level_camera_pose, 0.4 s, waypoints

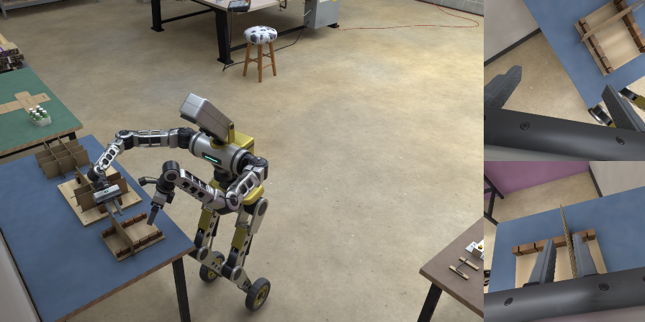R -550 1259 1367, 49 58 -65, -80 0 -60, 24. L -344 1110 1219, -40 92 -2, 10 6 99, 110. Base. Camera 1422, -1 58 81, 100 1 0
R362815592549558435420500440024 L414777555460592498510506599110 B500500500

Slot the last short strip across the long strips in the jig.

R363830591550558436421500439024
